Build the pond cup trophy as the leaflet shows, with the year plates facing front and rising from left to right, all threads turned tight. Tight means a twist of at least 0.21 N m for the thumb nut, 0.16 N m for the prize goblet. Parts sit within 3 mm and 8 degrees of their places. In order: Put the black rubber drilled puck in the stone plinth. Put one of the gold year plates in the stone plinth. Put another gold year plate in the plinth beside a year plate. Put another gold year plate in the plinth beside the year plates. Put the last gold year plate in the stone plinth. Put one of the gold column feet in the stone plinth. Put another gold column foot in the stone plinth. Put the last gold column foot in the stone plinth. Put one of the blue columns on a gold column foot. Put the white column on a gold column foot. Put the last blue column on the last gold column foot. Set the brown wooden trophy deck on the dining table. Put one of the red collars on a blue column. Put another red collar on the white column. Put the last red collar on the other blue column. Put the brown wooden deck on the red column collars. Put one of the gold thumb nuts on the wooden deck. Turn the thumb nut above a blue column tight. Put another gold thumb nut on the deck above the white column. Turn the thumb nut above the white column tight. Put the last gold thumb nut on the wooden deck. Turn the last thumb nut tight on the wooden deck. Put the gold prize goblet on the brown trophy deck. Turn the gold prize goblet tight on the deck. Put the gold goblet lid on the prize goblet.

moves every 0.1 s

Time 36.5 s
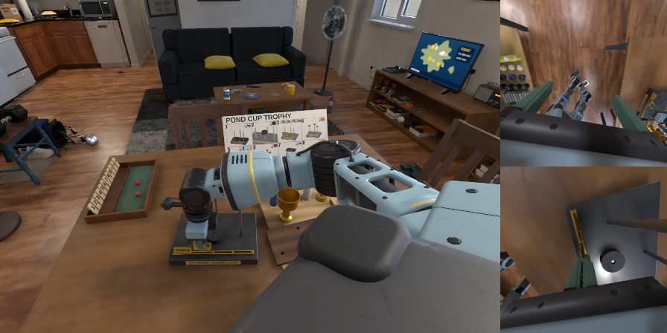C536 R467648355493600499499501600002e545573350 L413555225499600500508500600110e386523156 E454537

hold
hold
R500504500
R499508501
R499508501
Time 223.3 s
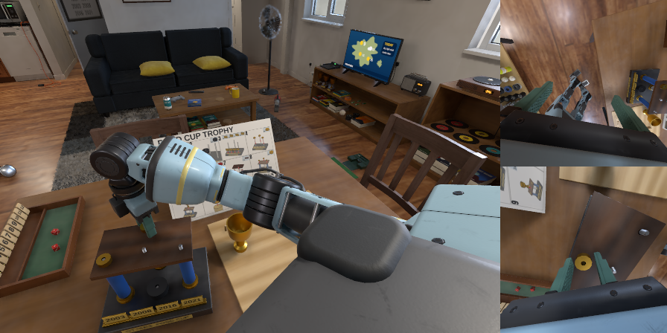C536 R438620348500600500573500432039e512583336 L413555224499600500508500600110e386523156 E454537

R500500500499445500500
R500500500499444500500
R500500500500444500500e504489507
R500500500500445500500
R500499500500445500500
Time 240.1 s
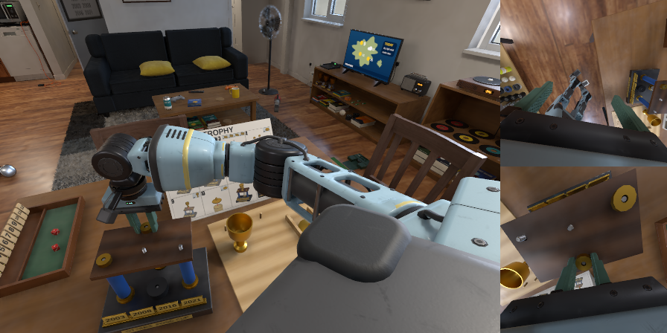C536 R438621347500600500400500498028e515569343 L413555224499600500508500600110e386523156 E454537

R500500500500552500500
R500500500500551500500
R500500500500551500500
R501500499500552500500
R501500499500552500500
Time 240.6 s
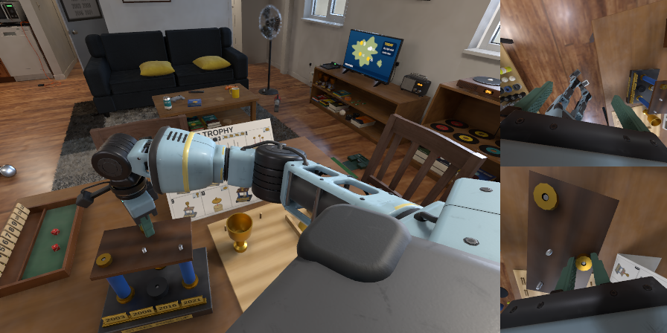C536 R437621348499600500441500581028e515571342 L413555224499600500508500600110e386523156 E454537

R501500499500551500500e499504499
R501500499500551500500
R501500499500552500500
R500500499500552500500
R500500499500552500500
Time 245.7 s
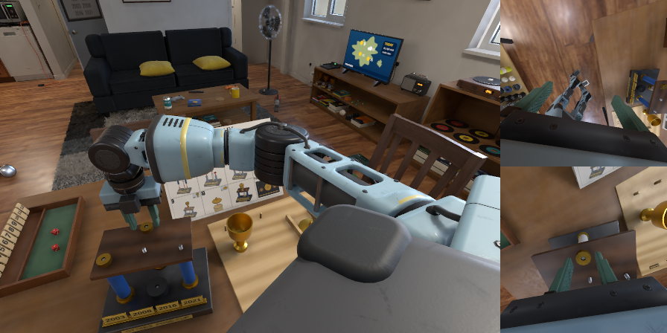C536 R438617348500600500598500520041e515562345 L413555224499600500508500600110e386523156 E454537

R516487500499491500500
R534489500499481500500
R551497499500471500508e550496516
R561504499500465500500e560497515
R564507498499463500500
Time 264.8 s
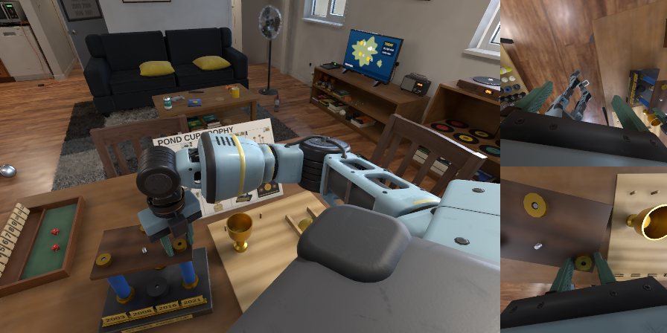C536 R461620335500600499573501569039e537571349 L413555224499600500508500600110e386523156 E454537

R500500500500444500500e500491502
R500500500500444500500
R500500500500445500500
R500500500500445500500
R500500500500444500500
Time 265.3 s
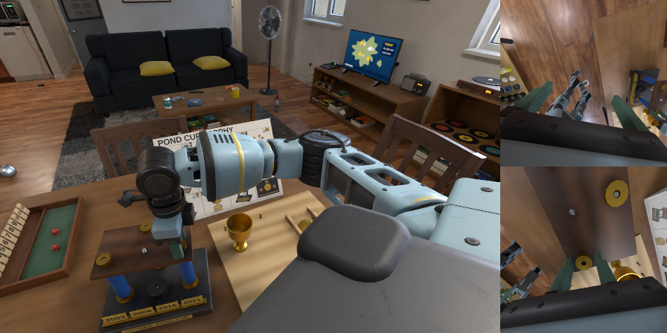C536 R461620335500600499478501598039e537568350 L413555224499600500508500600110e386523156 E454537

R500500500500444500500
R500500500500445500500e500492502
R500499500500445500500
R500500500500444500500
R500500500500444500500
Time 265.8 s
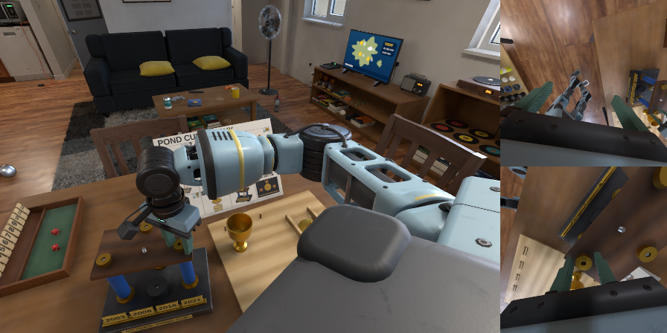C536 R461620335500600500405500530039e537565351 L413555224499600500508500600110e386523156 E454537

R500500500500445500500
R500500500500445500500e500493501
R500500500500444500500
R500500500500444500500
R501500500500445500500
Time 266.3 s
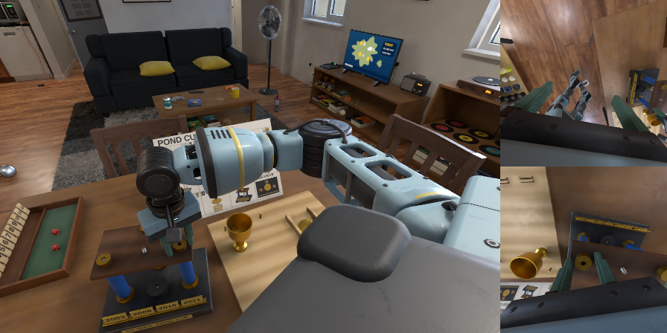C536 R461620335500600500425500434039e537563351 L413556224499600500508500600110e386523156 E454537

R500500500499445500500
R500500500499444500500
R500500500500448500476e500494501
R500500500500467500500
hold
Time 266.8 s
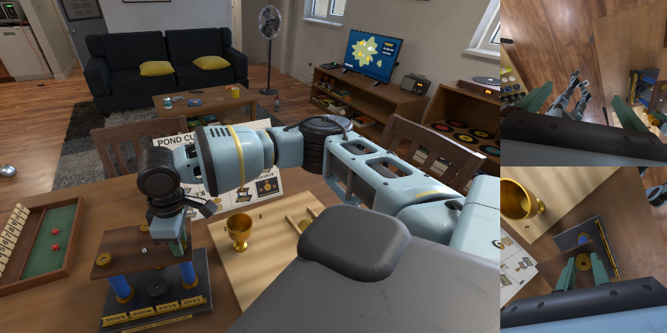C536 R461620335500600499505499400027e537561352 L413556224499600500508500600110e386523156 E454537

hold
hold
hold
R500500500500523500500
R500500500500546500500
R500500500500555500500
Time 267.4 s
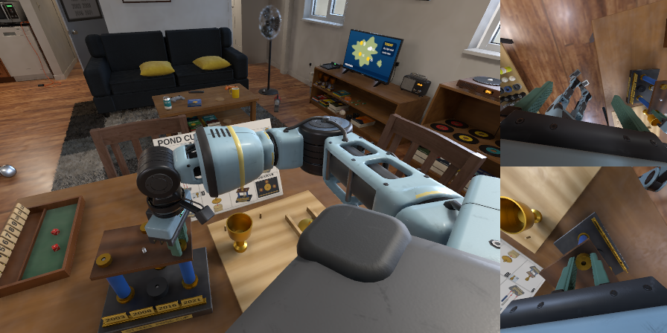C536 R461620335500600499474499404026e537562352 L413556224499600500508500600110e386523156 E454537

R500500500500555500500e500502500
R500500500500555500500
R500500500500556500500
R500500500500556500500
R500500500500556500500
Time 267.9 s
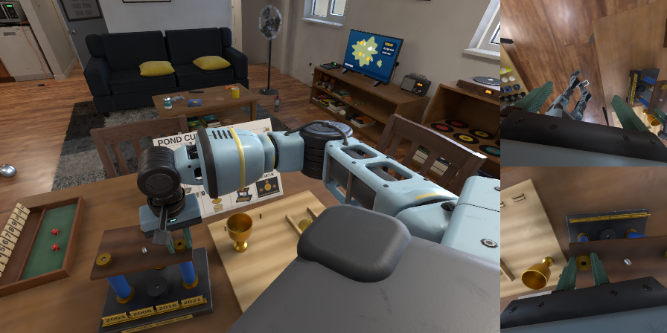C536 R461620335500600499404499473026e537564351 L413555224499600500508500600110e386523156 E454537

R500500500500556500500e499502500
R500500500500555500500
R500500500500555499500
R500500500500556499500
R500500500500556499500
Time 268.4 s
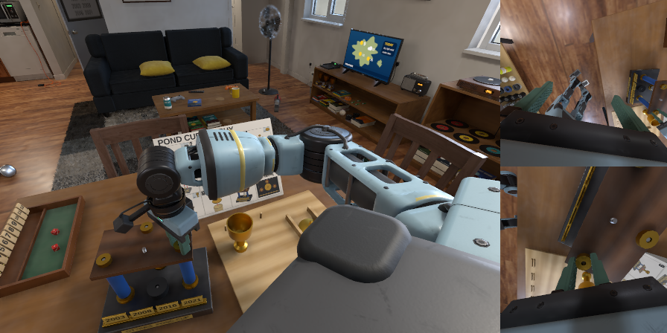C536 R461620334500600499428500569026e537566351 L413555224499600500508500600110e386523156 E454537

R500500500500556499500e499502499
R500500500500556499500
R500500500500555499500
R500500500500555500500
R500500500500556500500
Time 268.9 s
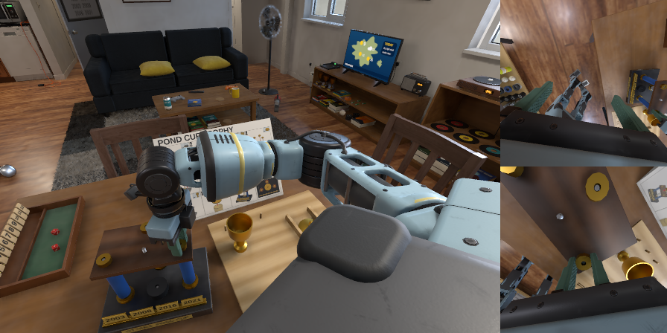C536 R461620335500600499512501599026e537569350 L413555224499600500508500600110e386523156 E454537

R500500500500556500500e500504499
R500500500500556500500
R500500500500555500500
R500500500500555500500
R500500500500556499500e499505498
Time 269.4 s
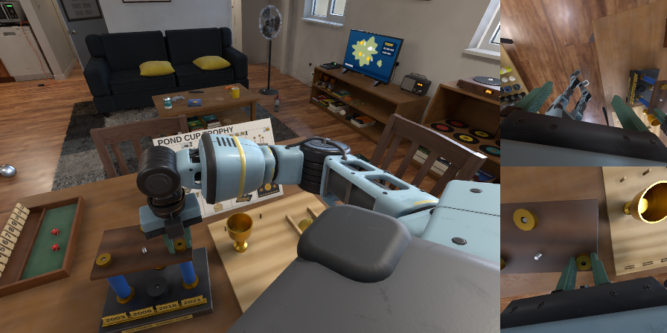C536 R461620335500600499592501540026e537572349 L413555224499600500508500600110e386523156 E454537

R500500500500556499500
R500500500500555500500
R500500500500555500500
R500500500500556499500e499505498
R500500500500552499513
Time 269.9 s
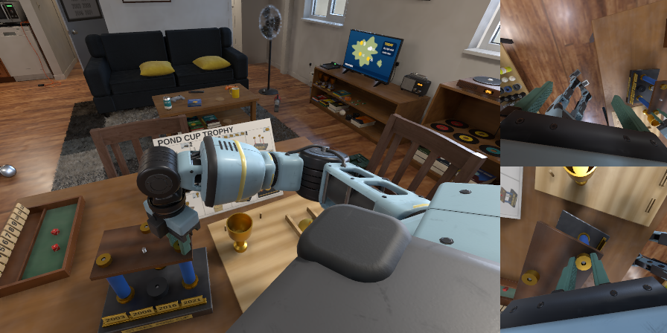C536 R461620335499600499575500434026e537576348 L413555224499600500508500600110e386523156 E454537

R500500500500533500500
hold
hold
R500500500500496499500
R500500500500477499500
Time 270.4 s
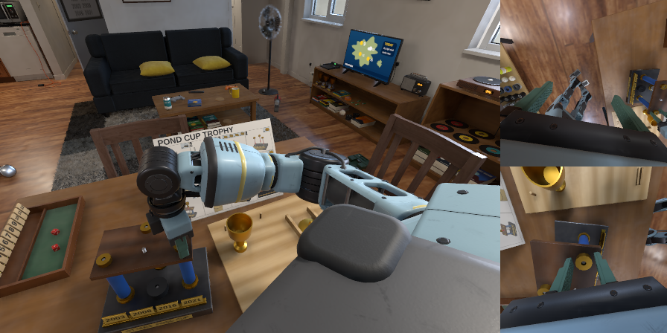C536 R461620335500600499554499416039e537577347 L413555224499600500508500600110e386523156 E454537

R500500499500456500500
R500500500500446501500
R500500500500445500500e501490504
R500500500500445500500
R500500500500445500500
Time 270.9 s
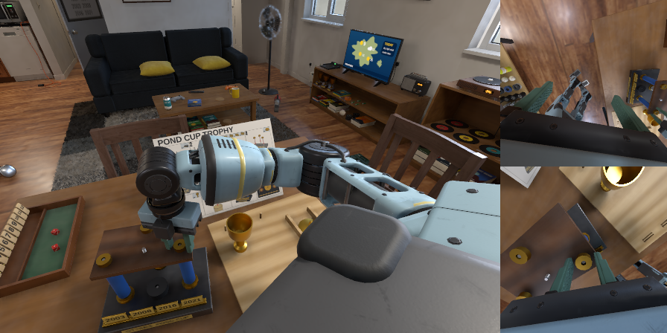C536 R461620335500600499599500483039e537573349 L413555224499600500508500600110e386523156 E454537

R500500500499444500500
R500500500499444500500
R500500500500444500500e500491502
R500500500500445500500
R500499500500445500500
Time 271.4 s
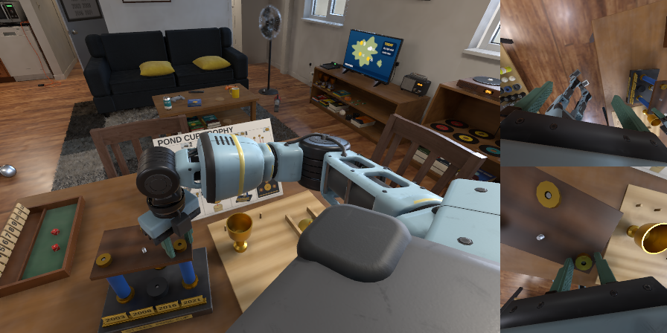C536 R461620335500600499557501582039e537570350 L413555224499600500508500600110e386523156 E454537

R501500500500444500500
R500500500500444500500
R500500500500445500500e499492502
R500500500500445500500
R500500500500444500500
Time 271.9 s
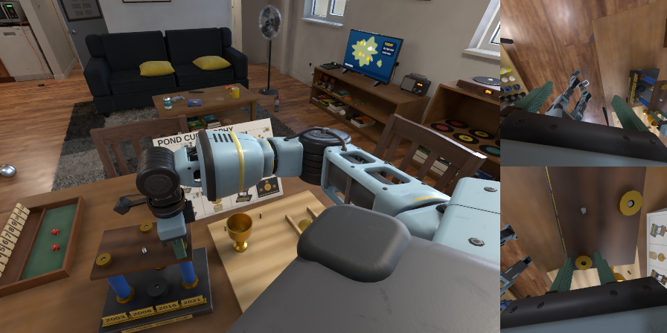C536 R461620335500600499458501591039e537567350 L413555224499600500508500600110e386523156 E454537

R500500500500444500500
R500500500500445500500
R500500500500445500500e500493502
R500500500500444500500
R500499501500444500500
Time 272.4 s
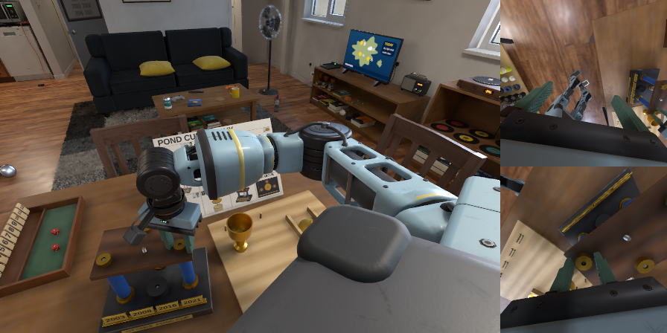C536 R461620334500600500401500510039e537564351 L413555224499600500508500600110e386523156 E454537

R500500500499445500500
R500500500499445500500
R500500500500444500500e500494501
R500500500500444501500
R500500500500445501500
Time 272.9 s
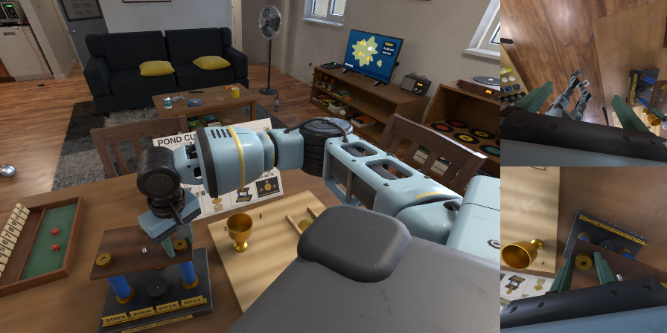C536 R461620335500600499441499419039e537562351 L413555224499600500508500600110e386523156 E454537

R500500500500445500500
R499499500500448500476e499494500
R499500500500467500500
R500500500500488500500
hold
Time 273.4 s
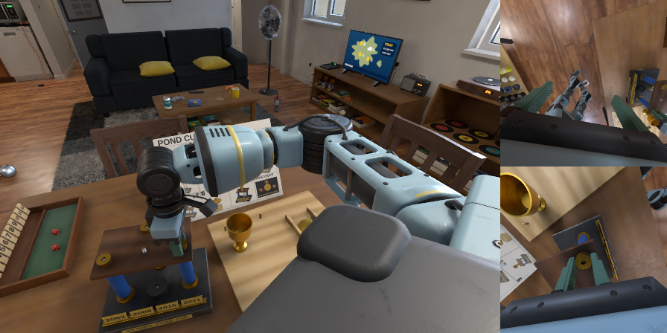C536 R461620335499600500507500400027e537560352 L413556225499600500508500600110e386523156 E454537

hold
hold
R501502500500524500500
R500502500500547500500
R500502500500556500500
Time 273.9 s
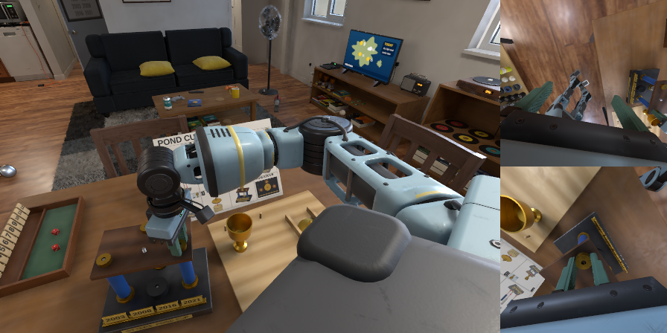C536 R461620335499600499475499403026e537561352 L413556225499600500508500600110e386523156 E454537

R500501500500556500500e500503500
R500501500500556500500
R500502500500557500500
R500502500500557500500
R500502500500556500500e500503499
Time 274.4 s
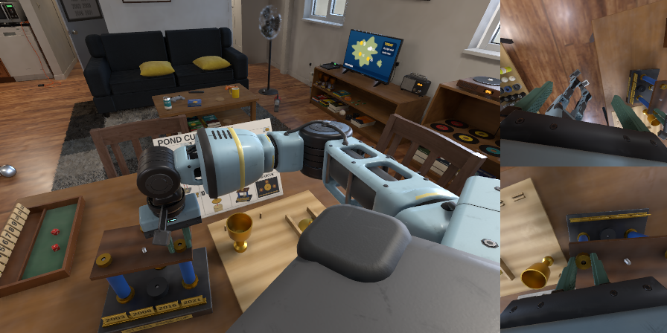C536 R461620335500600500404500473026e537564351 L413555224499600500508500600110e386523156 E454537

R500501500500556500500
R500501500500557500500
R500501499500556500500
R500501500500556500500e499504499
R500502500500556500500
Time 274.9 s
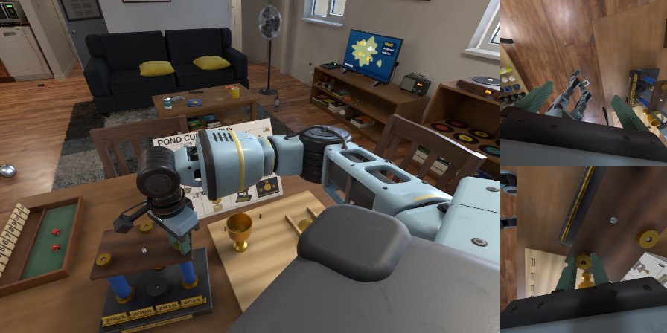C536 R461620335500600500428500569026e537566351 L413556224499600500508500600110e386523156 E454537

R500502500500556500500
R500501500500556500500
R500501500500556500500e499505499
R500501500500556500500
R500501500500556500500
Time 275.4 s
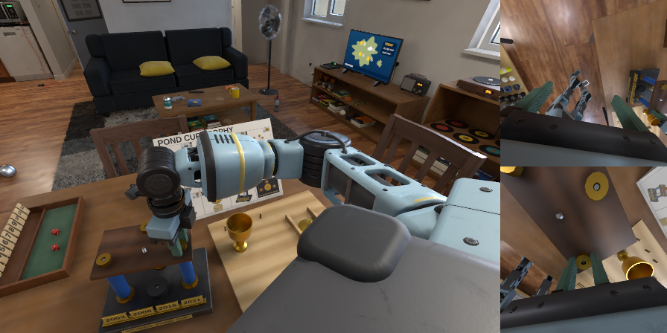C536 R461620335500600499512501599026e537569350 L413555224499600500508500600110e386523156 E454537

R500501500500556500500
R500501500500556500500e499504499
R500501500500555500500
R500501500500555500500
R500501500500556500500
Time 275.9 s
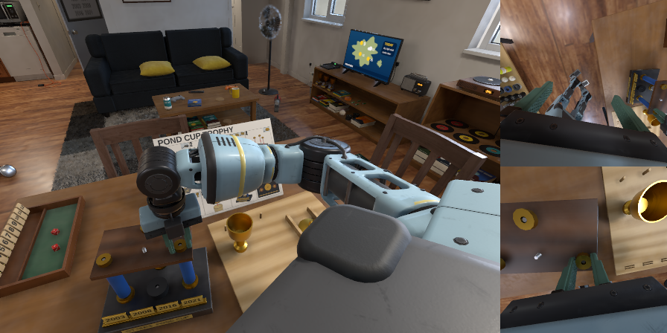C536 R461620334500600499595501530026e537572349 L413555224499600500508500600110e386523156 E454537

R500502500500556500500
R500501500500556500500e499505498
R500501500500556500500
R500501500500555500500
R500501500500552500513
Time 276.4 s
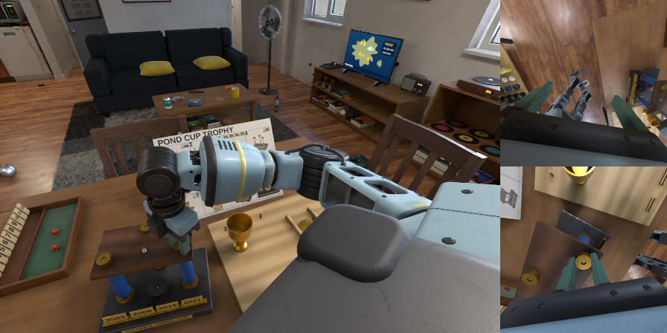C536 R461620335499600499581500441026e537576348 L413555224499600500508500600110e386523156 E454537

R500501500500533500500
R500501500500512500500
hold
R500500500500496500500
R500500500500478500500e500494502
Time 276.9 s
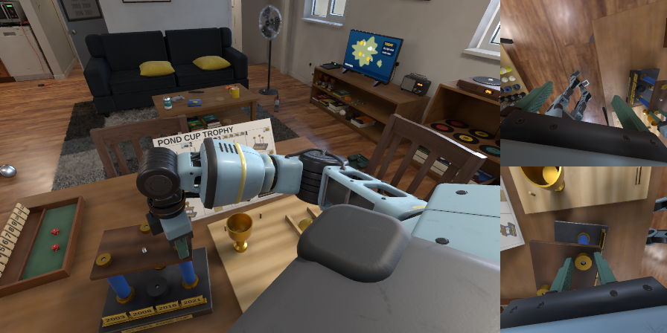C536 R461621334499600499554500416039e537578347 L413555224499600500508500600110e386523156 E454537

R500500500500458500500
R500500501500449500500
R500500500500447500500
R500500500500447500500e500491503
R501500500500447500500
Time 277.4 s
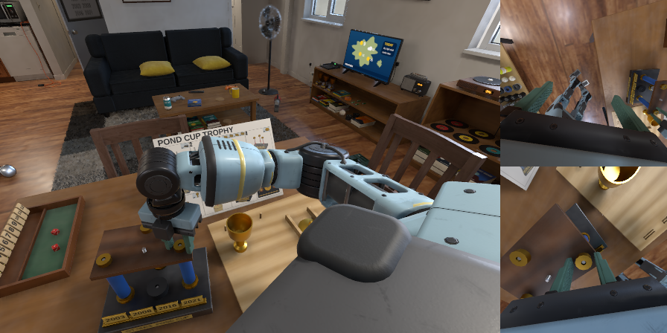C536 R461621334500600499599500489039e537574349 L413555224499600500508500600110e386523156 E454537

R500499501500447500500
R500500500499447500500
R500500500499447500500
R500500500500447500500e499492502
R500500500500447500500
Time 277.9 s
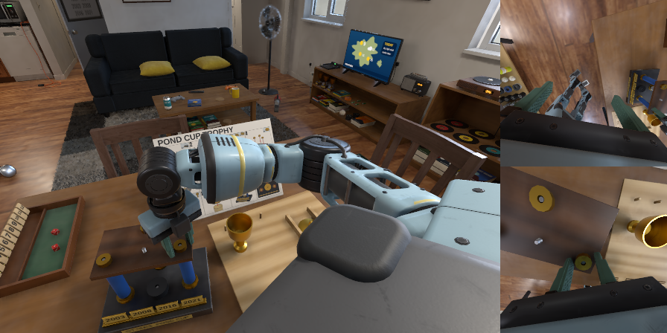C536 R461621335500600499571501570039e537570350 L413555224499600500508500600110e386523156 E454537

R500500500500447500500
R500501500500447500500
R500500500500447500500
R500500500500447500500e500492502
R500500500500447500500
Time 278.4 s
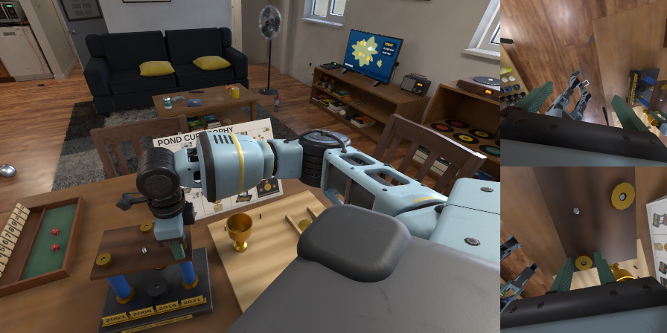C536 R461621335500600499471501596039e537567350 L413555224499600500508500600110e386523156 E454537

R500500500500447500500
R500500500500447500500
R500500500500447500500
R500500500500447500500e501493502
R500500500500447500500
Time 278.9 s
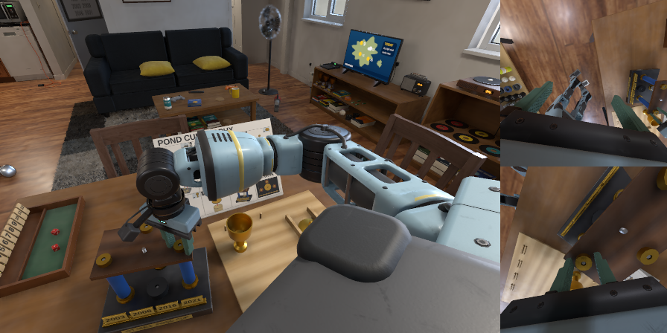C536 R461621335500600500404500529039e537565351 L413555224499600500508500600110e386523156 E454537

R500499500500447500500
R500500500499447500500
R500500500499447500500
R500500500500447500500e501494501
R500500500500451501476
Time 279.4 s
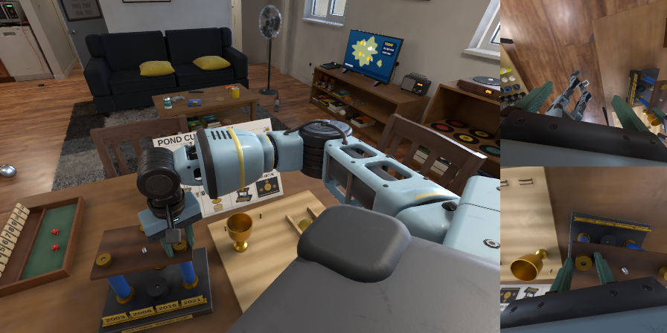C536 R461621334500600499418500443039e537562351 L413555224499600500508500600110e386523156 E454537

R500500500500469500500
R500500500500489500500
hold
hold
hold
R500500500500521500500
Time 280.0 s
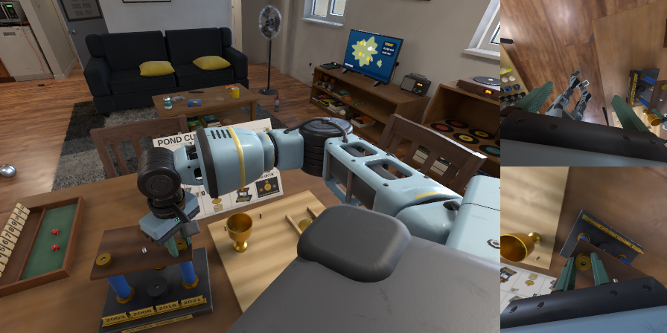C536 R461621335500600499444499417027e537562351 L413555224499600500508500600110e386523156 E454537

R500500500500543500500
R500500500500551500500
R500500500500551500500e500501500
R500500500500551500500
R500500500500552500500
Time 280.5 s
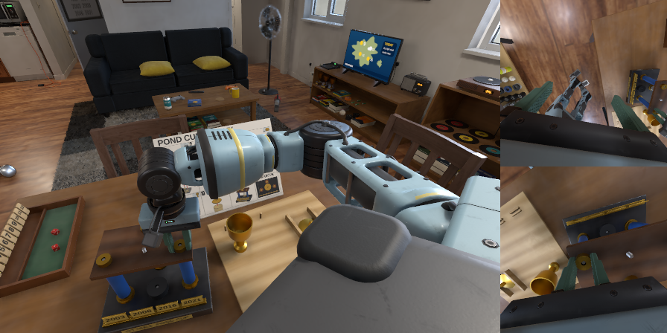C536 R461621335500600499400500491026e537564351 L413555224499600500508500600110e386523156 E454537

R500500500500552500500
R500500500500552500500
R500500500500552500500e499502499
R500500500500551500500
R500500500500551499500
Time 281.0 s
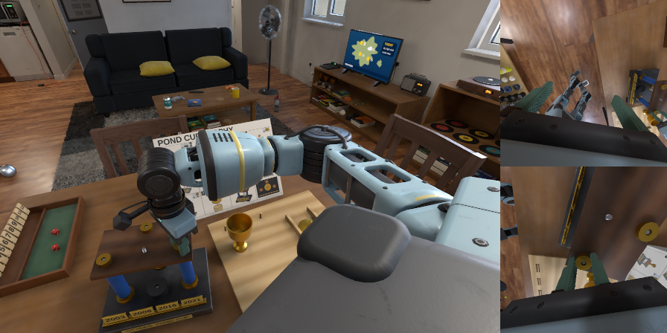C536 R461621335500600499436500576026e537566351 L413555224499600500508500600110e386523156 E454537

R500500500500552499500
R500500500500552500500
R500500500500552500500e500503500
R500500500500552500500
R500500500500550500500
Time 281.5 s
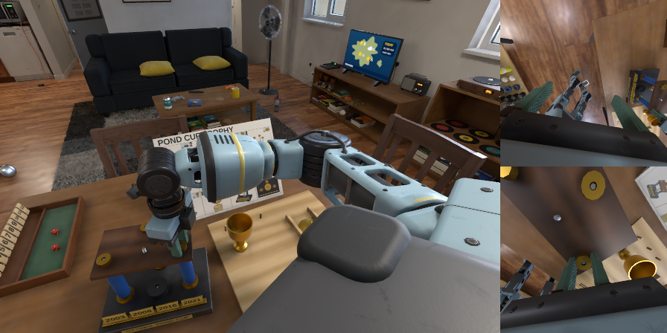C536 R461621335500600499526501596026e537569350 L413555224499600500508500600110e386523156 E454537

R500500500500544500500
R500500500500538500500
R500500500500535500500
R500500500500535500500e500501499
R500500500500535500500
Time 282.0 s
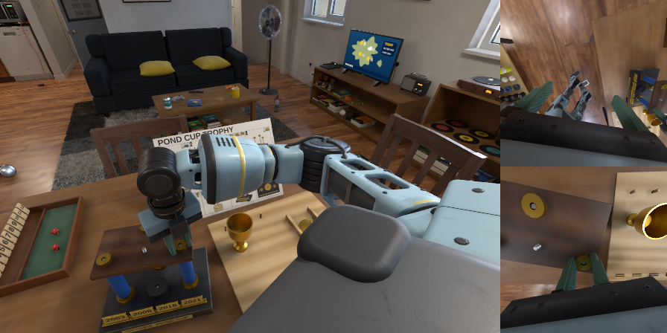C536 R461621335500600499584501555026e537571349 L413555224499600500508500600110e386523156 E454537

R500500500500533500500
R500500500500490500500
hold
hold
hold
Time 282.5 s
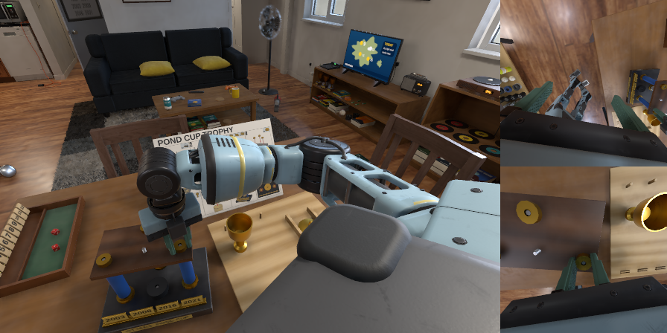C536 R461621335500600499586501551026e537572349 L413555224499600500508500600110e386523156 E454537

hold
R500500500500507500500
R500500500500514500500
R500500500500511500500
R500500500500505500500
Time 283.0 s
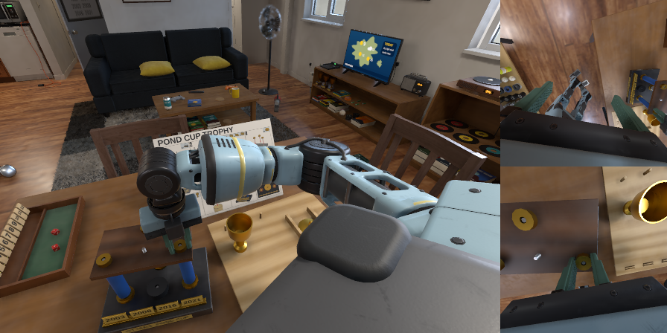C536 R461621335500600499592501540026e537572349 L413555224499600500508500600110e386523156 E454537

hold
hold
R500500500500501500515
hold
hold
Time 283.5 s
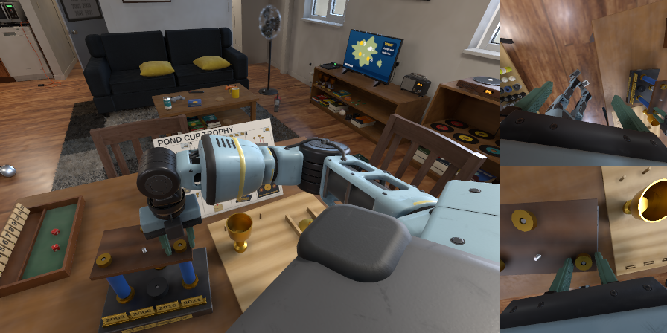C536 R461621335500600499592501539041e537572349 L413555224499600500508500600110e386523156 E454537

hold
R500498500
R500488500
R502477499500498500500
R514469495500486500500
R528467492500473500540e522481508
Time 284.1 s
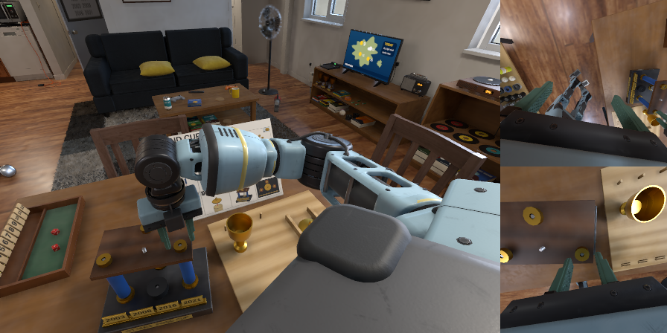C536 R464612334500600499589501547041e539569350 L413555224499600500508500600110e386523156 E454537

R536476495500464500540e531483507
R536489501500459499540e534489504
R531503512500458499534
R525514522500458500500
R521523531499458500500
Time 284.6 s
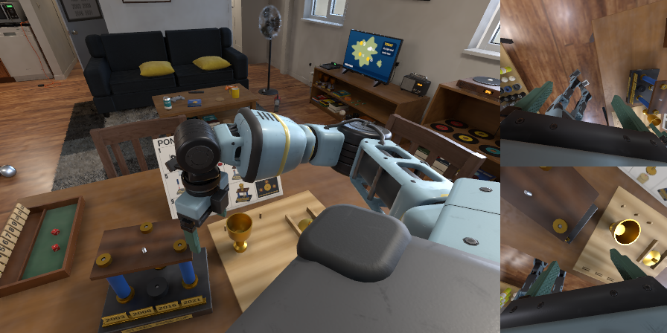C536 R480609337499600500535501594095e556564352 L413556224499600500508500600110e386523156 E454537

R518526536500457500500
R517528538500457500500
R517528538500458500500
R516527537500459500500
R515525534501462500500
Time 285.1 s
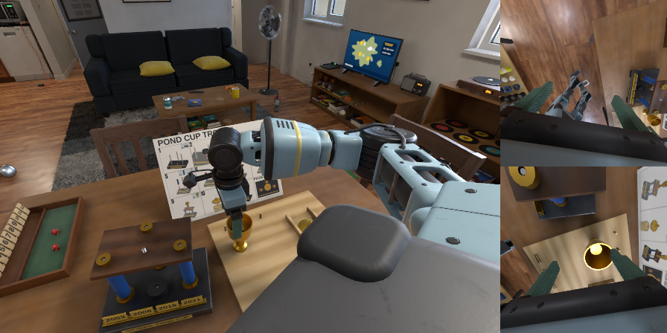C536 R489623357500600498458501591095e567566350 L413555224499600500508500600110e386523156 E454537

R512519526501471500500e507498499
R507512517501481500500
R503505508500490500500
R501502502
hold
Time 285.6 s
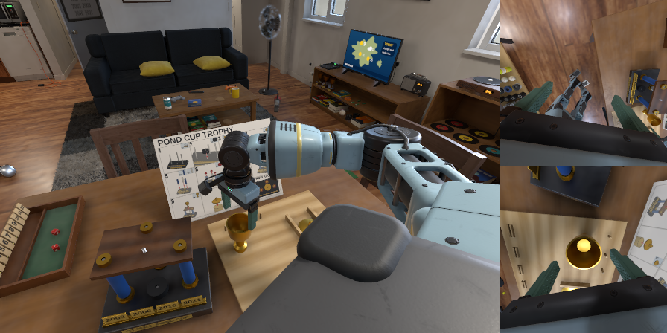C536 R493629365500600499432501573095e568565350 L413555224499600500508500600110e386523156 E454537

hold
R500507500
R500516500
R500522499
R500522499
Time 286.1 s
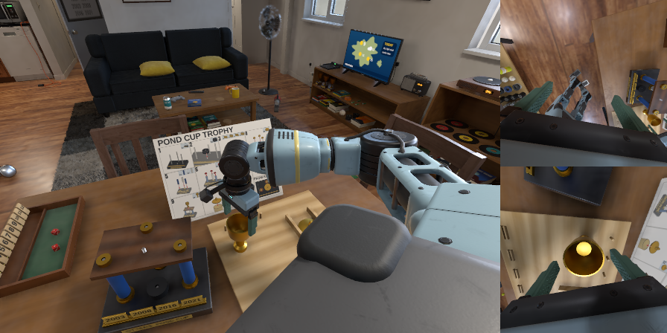C536 R493636365500600499432501573095e568567349 L413555224499600500508500600110e386523156 E454537

R500520500
R500517500
R500510500
hold
hold
